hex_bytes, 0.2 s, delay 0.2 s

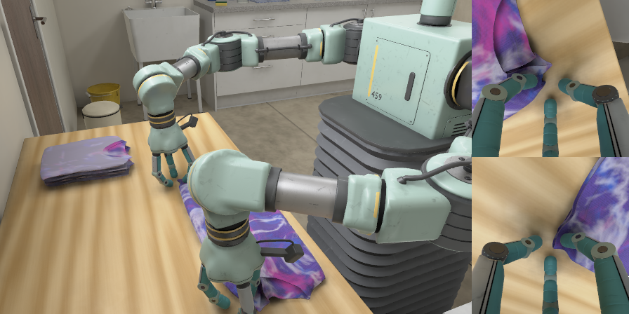R -151 492 781, 10 99 3, 36 -1 -93, 27, tips 0 -21 147, 21 12 148, -18 10 146. L 2 491 406, 9 100 4, 36 0 -93, 30, tips 0 21 147, 25 -13 149, -18 -10 146. Base. Camera 509, 0 49 87, 100 0 0

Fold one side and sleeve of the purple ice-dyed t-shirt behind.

800800800800800800CFD8008008007ED7FE7F4800800800800800800800800800D298008008007E88107EB800800800800800800
